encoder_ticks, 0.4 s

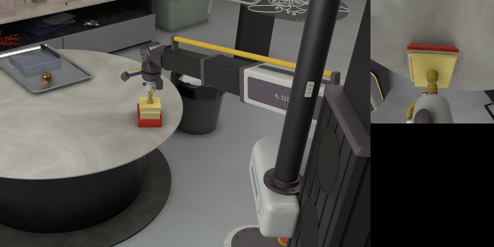R joints -39 79 147 178 0 -78 -75, 666 495 70, 0 0 -100, 91 41 0, 0. Torso joints 293. Camera -885 429 935, 85 -4 -52, 0 -100 7
1607,2942,147,178,2048,1157,1190,0,293

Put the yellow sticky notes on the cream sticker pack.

1607,2938,148,179,2048,1161,1190,40,293
